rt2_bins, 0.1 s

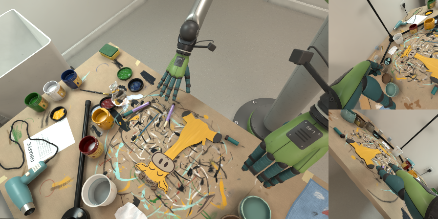R 623 -25 799, 13 8 -99, 61 78 14, 49, tips 69 87 87, 34 146 93, 6 157 97, -23 148 94, -49 122 85. L 504 393 1044, 0 0 -100, -95 -32 0, 93, tips 15 12 123, 19 -106 124, 4 -86 123, -13 -91 123, -28 -99 105. Camera 686 489 1492, 3 -52 -86, -97 19 -15

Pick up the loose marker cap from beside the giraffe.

0 128 128 128 128 128 128 125 128 128 128 128 128 128 128 128 128 128 128 128 128 128 128 128 128 128 128 128 128 65 128 128 128 128 128 128 129 131 118 129 132 112 129 139 111
